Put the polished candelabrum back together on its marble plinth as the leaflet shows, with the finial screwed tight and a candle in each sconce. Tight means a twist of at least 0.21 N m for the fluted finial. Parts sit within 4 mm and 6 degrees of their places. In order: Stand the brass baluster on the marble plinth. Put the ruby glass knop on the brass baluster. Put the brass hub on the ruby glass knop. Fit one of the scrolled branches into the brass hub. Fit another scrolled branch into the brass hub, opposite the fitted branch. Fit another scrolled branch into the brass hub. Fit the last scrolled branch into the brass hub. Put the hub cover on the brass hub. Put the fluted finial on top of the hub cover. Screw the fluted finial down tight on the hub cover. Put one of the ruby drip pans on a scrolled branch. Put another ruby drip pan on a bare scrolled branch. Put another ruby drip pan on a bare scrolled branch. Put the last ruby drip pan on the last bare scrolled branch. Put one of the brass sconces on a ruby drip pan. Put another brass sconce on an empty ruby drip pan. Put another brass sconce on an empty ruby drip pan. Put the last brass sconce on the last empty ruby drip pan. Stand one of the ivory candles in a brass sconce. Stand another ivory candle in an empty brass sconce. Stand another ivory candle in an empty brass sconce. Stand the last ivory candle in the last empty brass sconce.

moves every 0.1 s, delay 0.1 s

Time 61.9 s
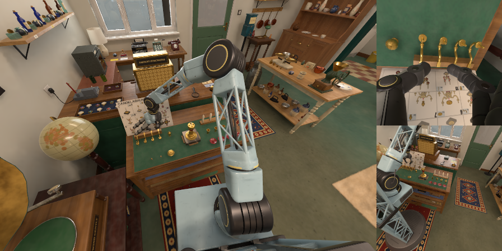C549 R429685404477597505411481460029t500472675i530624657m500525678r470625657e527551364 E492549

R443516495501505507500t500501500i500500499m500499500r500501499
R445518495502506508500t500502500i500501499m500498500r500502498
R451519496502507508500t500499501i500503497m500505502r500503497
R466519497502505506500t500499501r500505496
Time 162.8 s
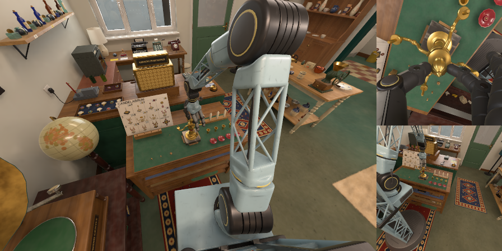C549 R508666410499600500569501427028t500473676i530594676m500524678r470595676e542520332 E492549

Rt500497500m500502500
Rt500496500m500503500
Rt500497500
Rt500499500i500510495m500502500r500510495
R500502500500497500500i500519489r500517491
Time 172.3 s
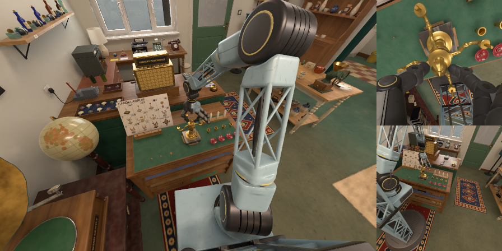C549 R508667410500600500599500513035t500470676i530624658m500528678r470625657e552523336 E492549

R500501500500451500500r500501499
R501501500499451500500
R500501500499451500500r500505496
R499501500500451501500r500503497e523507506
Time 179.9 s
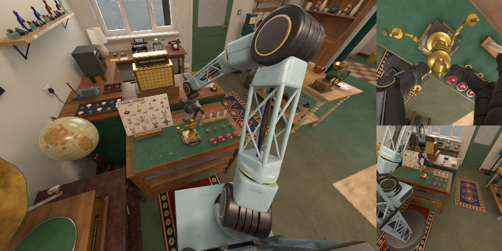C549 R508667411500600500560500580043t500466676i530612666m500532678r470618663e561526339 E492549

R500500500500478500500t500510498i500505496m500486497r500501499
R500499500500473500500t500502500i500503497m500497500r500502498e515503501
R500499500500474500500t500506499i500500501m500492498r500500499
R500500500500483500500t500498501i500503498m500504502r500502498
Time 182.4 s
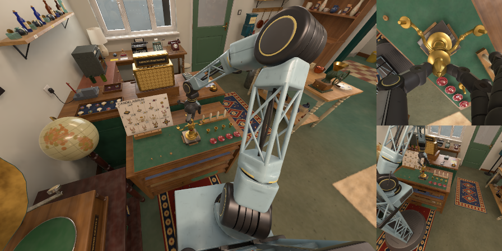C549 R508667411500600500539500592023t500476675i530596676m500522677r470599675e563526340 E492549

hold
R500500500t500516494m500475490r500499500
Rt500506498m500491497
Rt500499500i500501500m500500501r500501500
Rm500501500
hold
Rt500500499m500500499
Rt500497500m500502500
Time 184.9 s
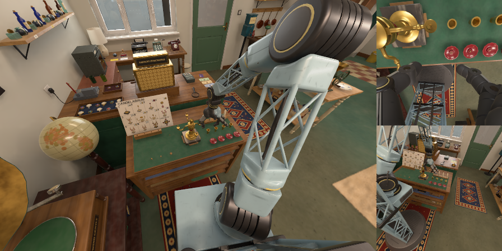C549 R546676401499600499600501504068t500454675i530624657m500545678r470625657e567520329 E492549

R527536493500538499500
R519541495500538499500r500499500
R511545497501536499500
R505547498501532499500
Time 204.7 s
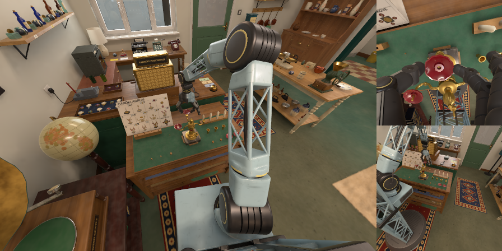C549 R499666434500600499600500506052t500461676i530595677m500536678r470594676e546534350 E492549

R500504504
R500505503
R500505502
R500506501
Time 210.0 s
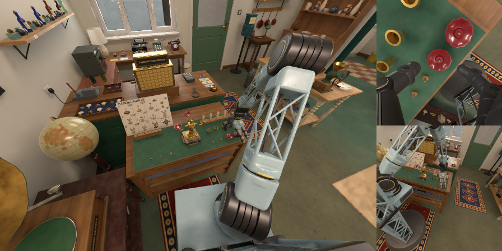C549 R590705410500600500575500434070t500452676i530625657m500545678r470624657e582539349 E492549

R500512498e503504503
R500519498e502508507
R499522498e502510510
R500520499e501509509
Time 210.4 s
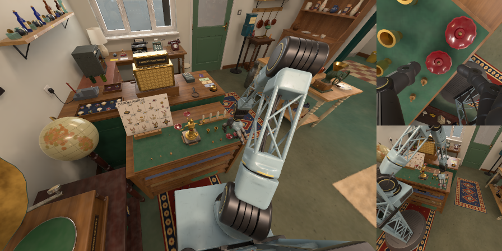C549 R590711410500600500575500434070t500452676i530625657m500545678r470624657e583543353 E492549

R500515500e500507506
R499509500e500503502
R499503500e499499499
Re499497498
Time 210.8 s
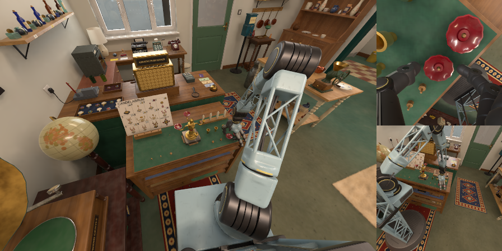C549 R590715410500600500575500434070t500452676i530625657m500545678r470624657e583545355 E492549

Rt500502500m500498500
Rt500505500m500495500
Rt500509500m500492500
Rt500505500m500495500
Rt500505500m500495500
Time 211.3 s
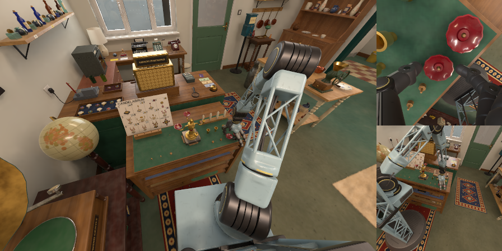C549 R590715410500600500575500434059t500457676i530625657m500539678r470624657e583545355 E492549

Rt500505500m500496500
Rt500503500i500499501r500499501
Rt500505499i500495504m500491498r500496504
Rt500509498i500493506m500485496r500493506
Ri500492506r500492506
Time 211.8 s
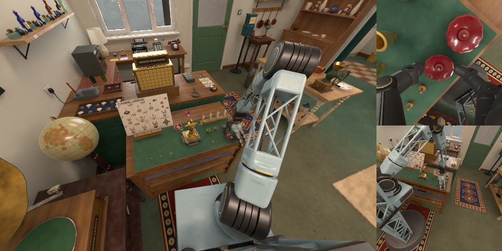C549 R590715410500600500575500434053t500460676i530621660m500536678r470621660e583545355 E492549

R500500500t500510498i500492506m500485497r500492506
R500496500i500492506r500492506
R500490500i500492505r500492505
R500483500i500492505r500492505
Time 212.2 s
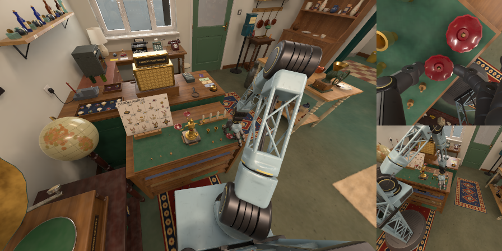C549 R590713410500600500575500434052t500461676i530611667m500536678r470611668e583544354 E492549

R500479500i500492505r500492505
R500482500i500492505r500492505
R500487500i500492504r500492505
R500494500i500492504r500493504
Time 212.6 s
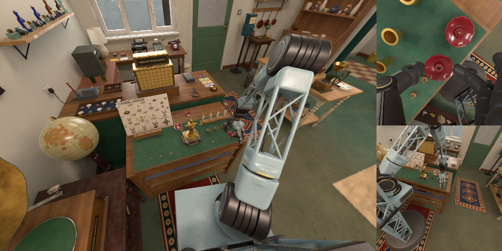C549 R590705410500600500575500434052t500461676i530601673m500536678r470601674e582539349 E492549

hold
hold
hold
R496495498500499500500
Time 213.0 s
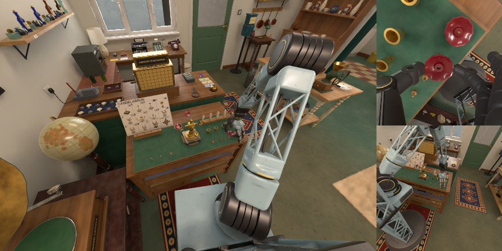C549 R590705410500600500575500434052t500461676i530596676m500536678r470597676e581538349 E492549

R489487496500498500500e495488488
R480476492500496500500e489480480
R472469489500494500500i500499501r500499500e483474474
R464463487500493500500e479471470
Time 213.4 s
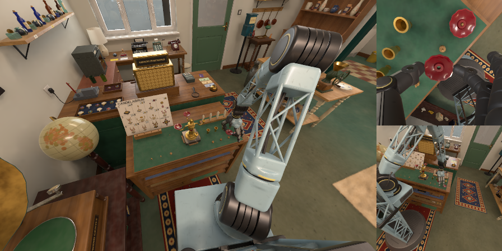C549 R582695407500600501578500438052t500461676i530596676m500536678r470596676e577531342 E492549

R459463484499492500500e477471467
R456465484499491500500i500499500r500499500e477474467
R455467483499491501500
R452470482499490501500
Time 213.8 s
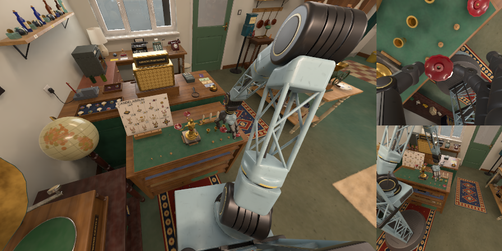C549 R565679400500600501585500448052t500461676i530594676m500536678r470595676e567520329 E492549

R450474481499490501500
R448478481500489500500
R447481480499489500500
R447484480499489501500e484489478
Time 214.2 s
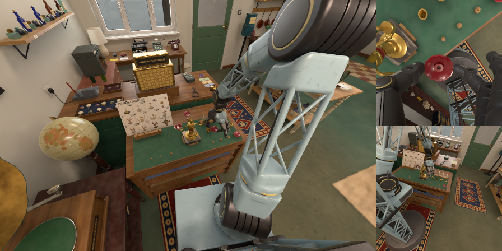C549 R543669392501600501593499462052t500461676i530594676m500536678r470595676e557513317 E492549

R447486481499489501500e487491480
R451489481499490501500
R455493483499491501500
R467500488500494501500
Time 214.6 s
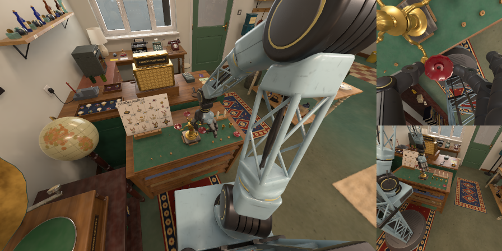C549 R522664384500600500597500476052t500461676i530594676m500536678r470595676e551510311 E492549

R481506493500496501500
R492506497
hold
hold
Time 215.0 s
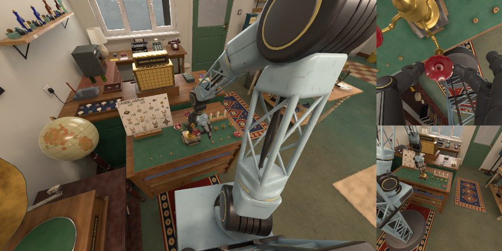C549 R517665382500600500598500480052t500461676i530594676m500536678r470595676e549511312 E492549

hold
R501501502
R501502504
R501503505
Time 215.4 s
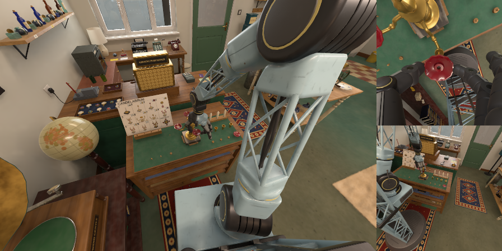C549 R517665383500600500598500480052t500461676i530594676m500536678r470595676e549511312 E492549

R501503505
R501503505
R501503505
R501503505
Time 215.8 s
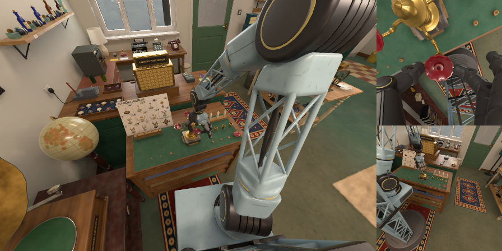C549 R517666385499600500598501480052t500461676i530594676m500536678r470595676e550512315 E492549

R501504504
R501505502
R501506501
R500506500
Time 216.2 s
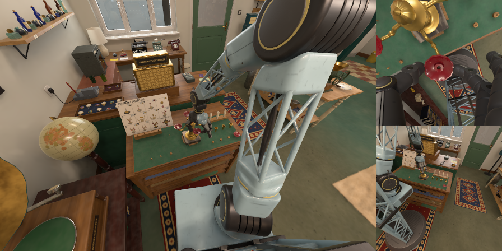C549 R518668386500600500598501480052t500461676i530594676m500536678r470595676e550513317 E492549

R500506500
R500506500
R500507500
R500507500
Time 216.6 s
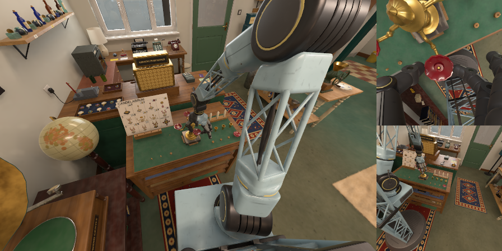C549 R518670386500600500598500480052t500461676i530594676m500536678r470595676e550513319 E492549

R499506500
R499506499
R500506499
R500507500
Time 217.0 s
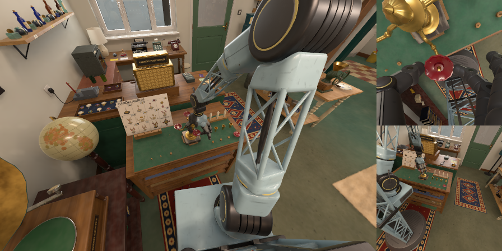C549 R517672386500600500598500480052t500461676i530594676m500536678r470595676e549514320 E492549

R500507500
R500505500
hold
R500502500
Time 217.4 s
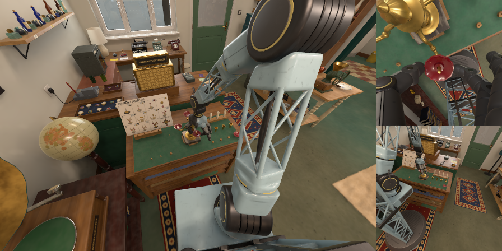C549 R517674386500600500598500480052t500461676i530594676m500536678r470595676e549515322 E492549

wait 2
Rt500505499m500493499
R500501500t500499500m500499500
Rm500501500
Rt500499500
Rm500501500
Rt500499500m500501500
Rt500495500i500502499m500505500r500502499
Rt500491500i500515492m500508500r500515492
Rt500494500i500520489r500517491
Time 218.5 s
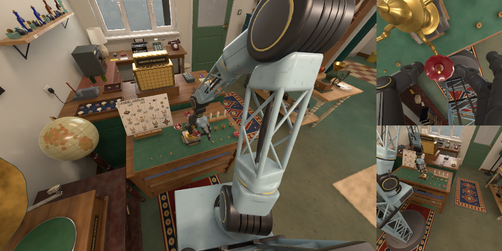C549 R517674386500600500598500480061t500457676i530596676m500540678r470596676e549515321 E492549

Ri500520488m500504500r500516490
R500499500i500516489r500515489
R500491500i500510492r500513491
R503484501i500506495
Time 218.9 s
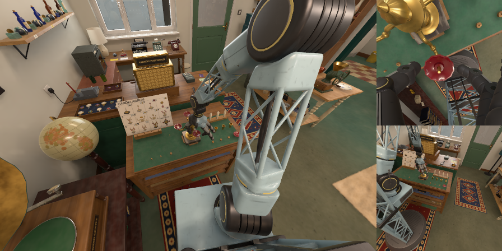C549 R517673386500600500598500480070t500452676i530620661m500545678r470617663e549514320 E492549

R519486506i500503497r500505496e512494487
R537494512i500502498
R550505517
R554513518
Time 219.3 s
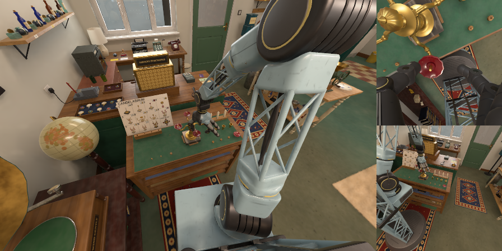C549 R528668389499600500598501480070t500452676i530624657m500545678r470624657e555513318 E492549

R555517519
R556518519e526510516
R556518519e527512516
R556518519e527513515
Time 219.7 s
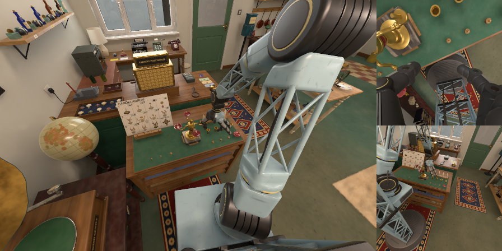C549 R551675397499600500598501480070t500452676i530625657m500545678r470624657e567519326 E492549

R555519519e526514515
R555520519e527515515
R555521518e528517516
R554523518e528519516
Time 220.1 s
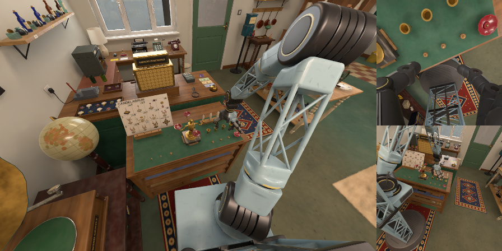C549 R575683405499600500598501480070t500452676i530625657m500545678r470624657e579526334 E492549

R553526518e528521516
R551528518e529524516
R548530516e528525517
R543531514e525525516
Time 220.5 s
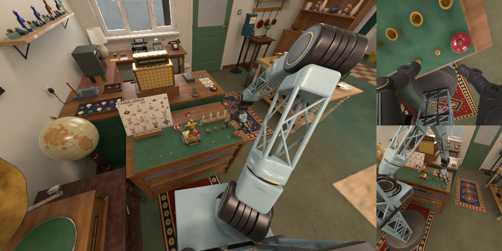C549 R597694413499600499598501480070t500452676i530625657m500545678r470624657e593537342 E492549

R530528510e517521513
R516522506e509514509
R505512502e502505505
R501505500e499499501
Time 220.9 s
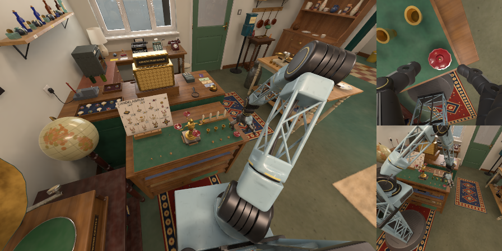C549 R608704417499600499598501480070t500452676i530625657m500545678r470624657e598545347 E492549

Re497497498
R499501500500500499500
hold
hold
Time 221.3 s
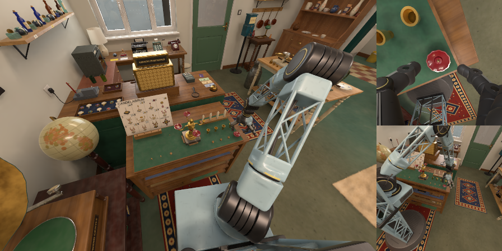C549 R608704417500600500598500480070t500452676i530625657m500545678r470624657e597544347 E492549

R500506498
R499512497
R498518497
R499522498e505509507
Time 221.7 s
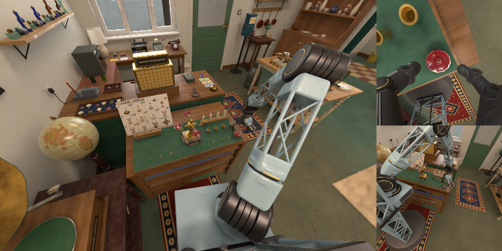C549 R608707416500600500598500480070t500452676i530625657m500545678r470624657e598546349 E492549

R500520499
R501515500
R500508500
hold
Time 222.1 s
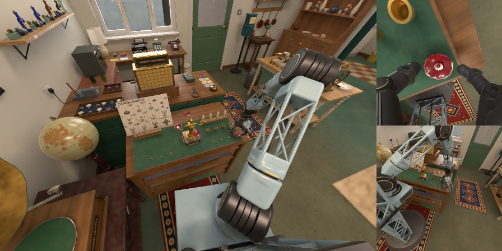C549 R608715416500600500598500480070t500452676i530625657m500545678r470624657e599551352 E492549

R500501499
Rt500502500m500498500
Rt500505500m500495500
Rt500509500m500492500
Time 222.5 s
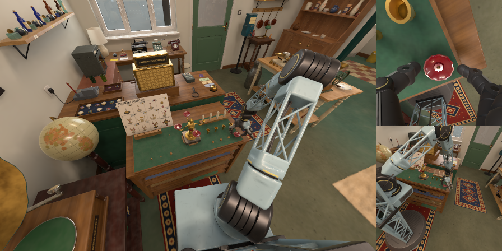C549 R608715415500600500598500480069t500453676i530625657m500545678r470624657e599551352 E492549

Rt500501500m500499500
Rt500504500i500498502m500494500r500498502
Rt500501500i500501500m500499500r500501500
Rt500505500m500495500
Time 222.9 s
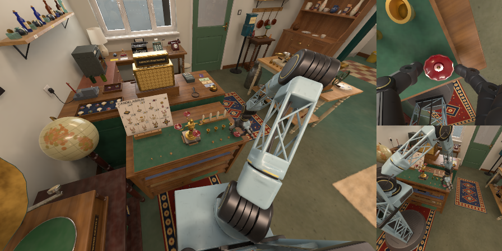C549 R608715415500600500598500480057t500458676i530624657m500538678r470624658e599551352 E492549

Rt500505500
Rt500503499i500499501m500495499r500499501
Rt500505499i500496503m500489498r500496503
R500500500t500508498i500492507m500484496r500492506
R500496500i500492506r500492506
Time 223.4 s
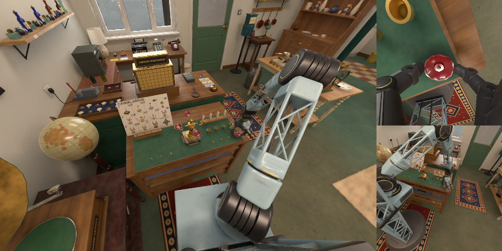C549 R608715415500600500598500480053t500460676i530621661m500536678r470620661e599550352 E492549

R500490500t500511498i500492506m500485497r500492506
R500483500i500492506r500492505
R500479500i500492505r500492505
R500482500t500510498i500492505r500492505
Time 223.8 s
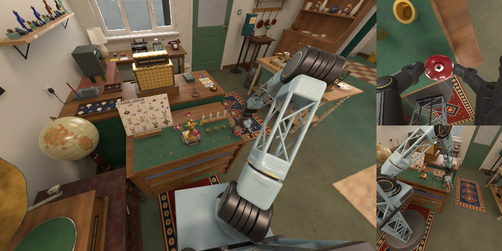C549 R608708415500600500598500480052t500461676i530610668m500536678r470609668e598546349 E492549

R500487500i500492505r500492505
R500494501i500492505r500492505
Rr500491504
hold
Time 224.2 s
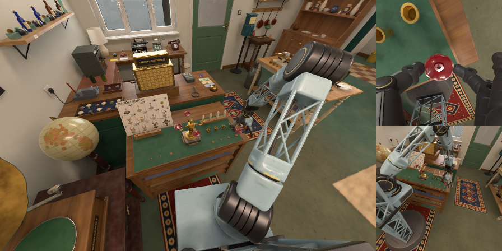C549 R608704416500600500598500480052t500461676i530601674m500536678r470600674e597544347 E492549

Ri500499500r500495502
R498500500
R493496500i500499500
R486491500i500497501
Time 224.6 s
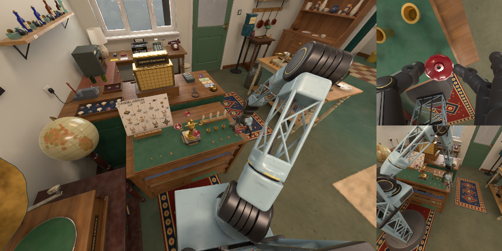C549 R607704416500600500598500480052t500461676i530599675m500536678r470595676e596543347 E492549

R474483499e486484491
R464476499i500496501
R457470500
R453468501
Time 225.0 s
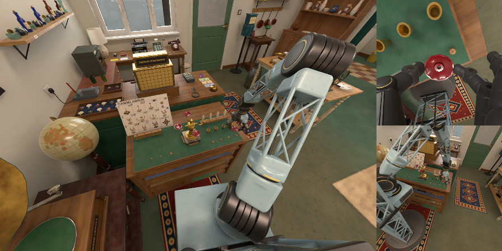C549 R593694416500600500598500480052t500461676i530594676m500536678r470595676e588536343 E492549

R452468501
R452468502e474480484
R452468502e476482483
R452467503e476483484
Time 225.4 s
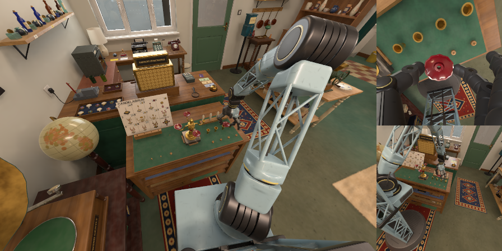C549 R573680416501600500598499479052t500461676i530594676m500536678r470595676e576527337 E492549

R451467503e476484485
R451469503e477486486
R450471501e478488487
R449475500
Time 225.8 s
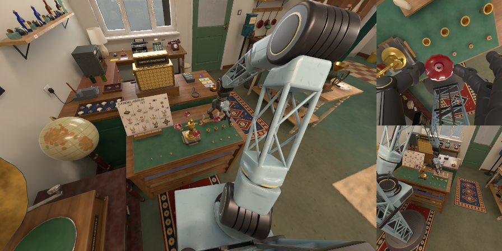C549 R552666417501600500598499480052t500461676i530594676m500536678r470595676e565521331 E492549

R450485497
R455497495
R470508495
R485513497
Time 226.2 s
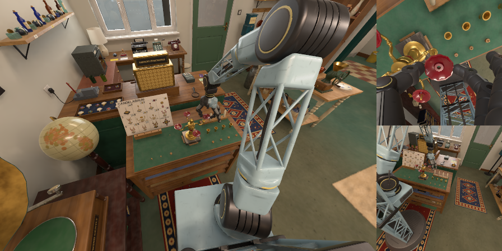C549 R534663416501600500598499480052t500461676i530594676m500536678r470595676e558520331 E492549

R496510499
hold
R500501500
hold
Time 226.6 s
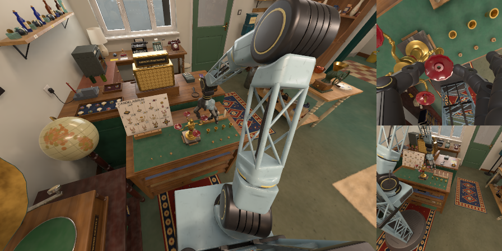C549 R532665415500600500598500480052t500461676i530594676m500536678r470595676e557521332 E492549

hold
R501502502
R502503504
R502503505
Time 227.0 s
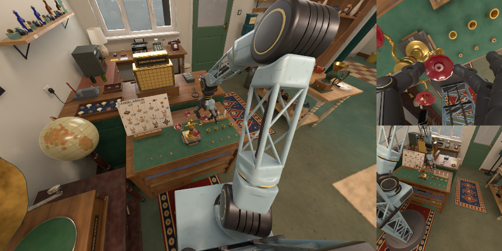C549 R532666416500600500598500480052t500461676i530594676m500536678r470595676e557521333 E492549

R502503505
R501503505
R501504505
R501505503
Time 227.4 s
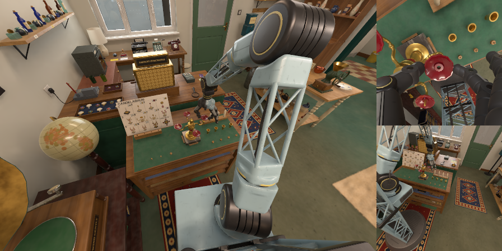C549 R533667418500600500598500480052t500461676i530594676m500536678r470595676e557522335 E492549

R501506501
R500507500
R500507500
R500507500e504502501
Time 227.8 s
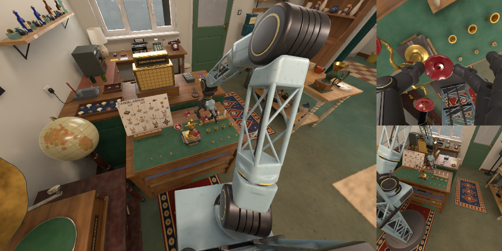C549 R533669419500600500598500480052t500461676i530594676m500536678r470595676e557523336 E492549

R500506499
R501506499
R500507499
R500507499
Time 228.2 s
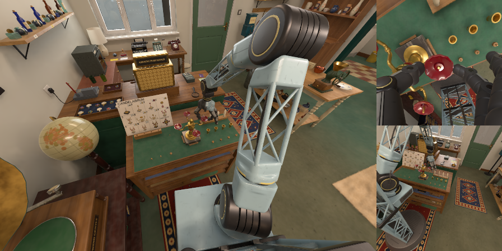C549 R533671419500600500598500480052t500461676i530594676m500536678r470595676e558524338 E492549

R500507499
R500507499
R500507499
hold
